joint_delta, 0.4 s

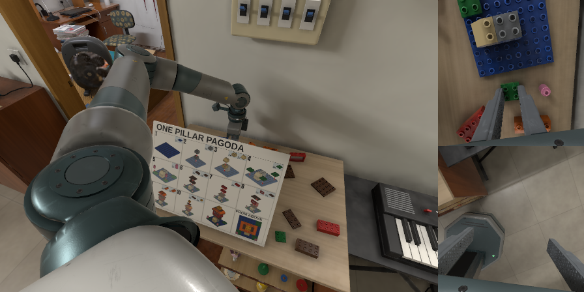R joints 101 62 -84 133 -75 98 -108, 432 -293 1104, 0 0 -100, 0 -100 0, 128. L joints 82 69 -108 92 -94 65 -27, 543 530 821, 0 0 -100, 79 62 0, 24. Torso joints 747. Base. Head 52 45. Camera 104 65 1475, 43 56 -71, 79 -61 0

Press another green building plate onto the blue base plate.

R500500500501500500501500 L540572520581495558530476 B500500500 E500500
